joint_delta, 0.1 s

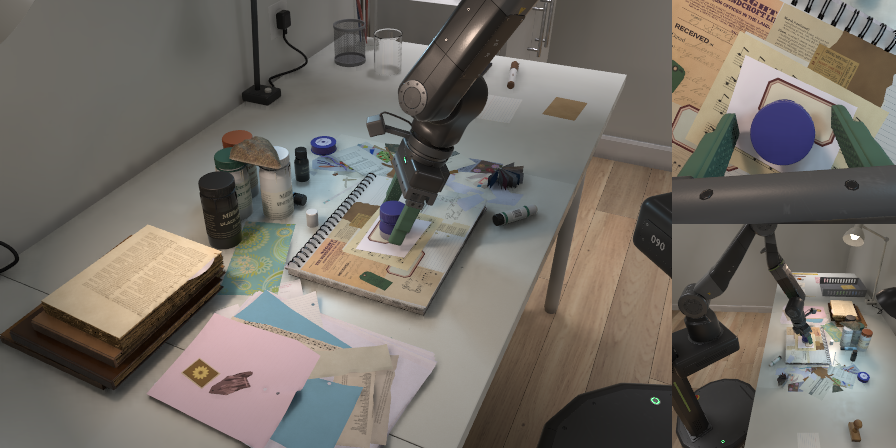R joints 32 53 95 33 13 -51, 481 -289 785, 36 -7 -93, -20 -98 0, 76. Torso joints 465. Camera 796 518 1385, -22 -79 -57, -96 29 -3

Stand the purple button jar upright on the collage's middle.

R501494505497502503500
